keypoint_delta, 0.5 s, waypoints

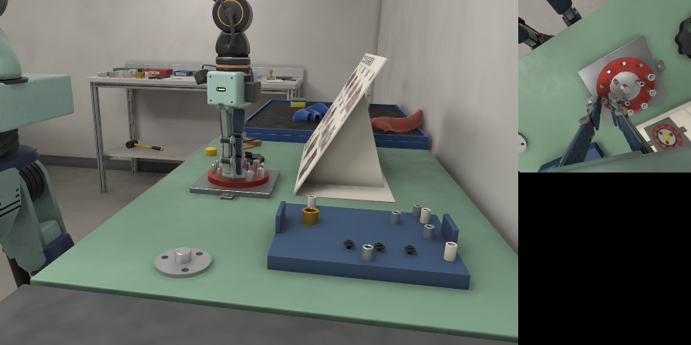R -47 232 823, 0 100 0, 39 0 92, 19. Base. Camera 1137, 1 29 96, 100 -2 0

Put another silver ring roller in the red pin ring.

R542462469502501494505501503
